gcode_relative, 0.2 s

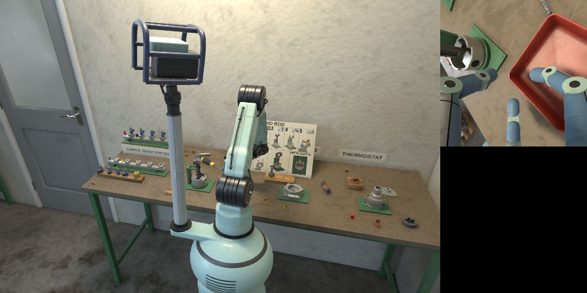R 391 133 73, 2 65 -76, 6 -76 -65, 50, tips 0 -33 147, 28 16 147, -29 16 147. Base. Camera -926 -234 996, 83 26 -49, 28 -96 -3

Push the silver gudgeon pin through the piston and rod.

G91 G1 X0.1 Y-0.2 Z11.3 A0.0 B0.0 C0.0 S49.3
